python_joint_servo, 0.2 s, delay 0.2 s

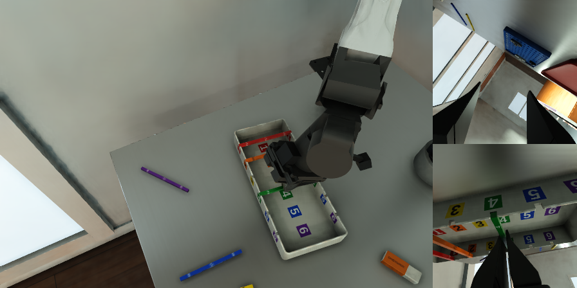R joints 49 11 113 35 113 46, 328 -51 35, 50 -1 -86, 2 100 0, 5. L joints -46 -54 150 34 39 -7, 271 333 139, 89 -19 -40, 2 92 -40, 75. Camera 528 177 584, -15 -55 -82, -95 31 -4
right.servo_j([0.851, 0.198, 1.980, 0.606, 1.969, 0.798])
right.gripper.move(0.005)
left.servo_j([-0.807, -0.943, 2.626, 0.590, 0.678, -0.127])
left.gripper.move(0.075)

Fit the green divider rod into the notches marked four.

right.servo_j([0.852, 0.198, 1.984, 0.603, 1.969, 0.798])
right.gripper.move(0.024)
